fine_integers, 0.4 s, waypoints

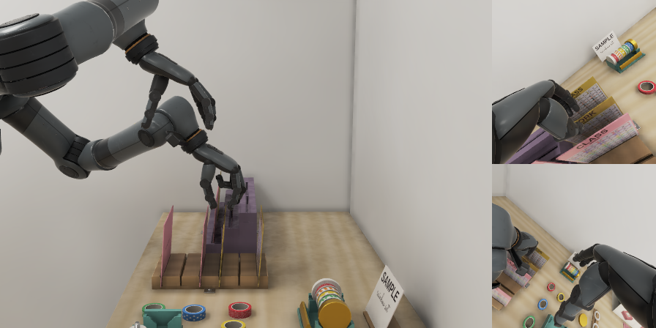R 505 -25 375, 0 0 -100, 100 0 0, 96, tips 17 -13 122, 29 106 123, 6 107 125, -18 107 121. L 595 133 175, 0 0 -100, -100 7 0, 21, tips 17 -28 124, 25 -66 125, 6 -65 125, -13 -40 67. Camera 541 -1160 502, 8 98 -18, 100 -8 0
50474,-2458,37483,-22212,-22213,5,9600,1683,-1268,12194,2906,10595,12350,560,10699,12462,-1797,10678,12109,59503,13271,17457,-21360,23016,52,2144,1707,-2769,12365,2521,-6578,12507,560,-6548,12469,-1308,-4009,6694

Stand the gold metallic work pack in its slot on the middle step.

50466,-2452,37488,-22216,-22214,4,9600,1682,-1267,12195,2905,10593,12350,560,10697,12462,-1797,10676,12109,59463,13313,14583,-21353,23021,44,835,1711,-3459,12367,2394,-5604,12475,560,-5848,12476,-1310,-4009,6705
